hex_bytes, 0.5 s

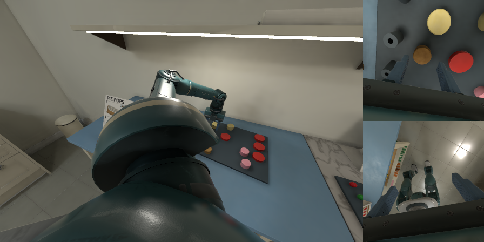R 321 168 -137, 0 100 0, 25 0 -97, 110. L 189 500 570, -2 100 0, 91 2 -42, 57. Base. Head 75 39. Camera 572, 0 62 78, 100 0 0

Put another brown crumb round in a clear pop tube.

8008008008008008000008047E19B18008008008CC800800800800800
